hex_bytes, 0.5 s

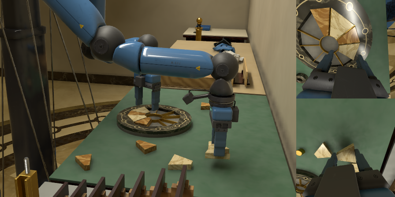R 197 429 898, 1 100 0, -8 0 -100, 58. L 0 436 1265, 0 100 -1, -70 0 71, 75. Base. Camera 487, 0 31 95, 100 -1 0

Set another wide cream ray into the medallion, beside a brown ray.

53C4647637F77FE74C8363996337BA7F1802575349800800800
